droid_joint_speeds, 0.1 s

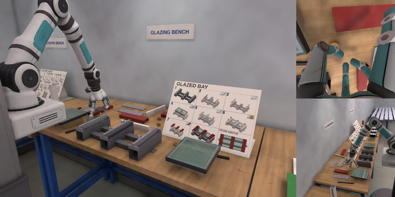R joints -14 35 116 0 15 73, 572 124 55, 23 5 -97, 50 -87 7, 26, tips 0 -21 133, 113 -36 129, 12 17 132, -12 17 132, -113 -37 129. Torso joints 753. Base. Camera -314 -810 512, 80 52 -30, 54 -84 -2

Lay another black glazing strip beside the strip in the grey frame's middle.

[0.00, 0.18, -0.05, 0.00, -0.12, 0.00, 0.84, 0.000, 0.000, 0.000, 0.000, 0.000, 0.000, 0.000, 0.000, 0.000, 0.000, 0.000, 0.000, 0.000, 0.000, 0.000, -0.001, 0.000, 0.000, 0.00]
